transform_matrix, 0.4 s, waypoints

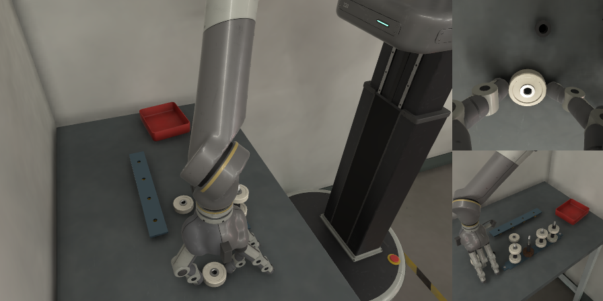R 602 293 23, 0 0 -100, -100 0 0, 45, tips 0 -36 176, 30 102 174, 0 33 178, -30 103 173. Base. Camera 725 641 629, -29 -72 -63, -94 35 2
matrix: -0.001 -1.000 0.001 0.602 -1.000 0.001 0.002 0.293 -0.002 -0.001 -1.000 0.023; gripper: 0.045; thumb: 0.000 -0.036 0.176; index: 0.030 0.102 0.174; middle: 0.000 0.033 0.178; ring: -0.030 0.103 0.173
base: 0.000 0.000 0.000

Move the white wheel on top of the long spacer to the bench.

matrix: -0.001 -1.000 0.000 0.602 -1.000 0.001 0.002 0.292 -0.002 0.000 -1.000 0.042; gripper: 0.059; thumb: 0.000 -0.042 0.176; index: 0.030 0.114 0.165; middle: 0.000 0.041 0.178; ring: -0.030 0.116 0.164
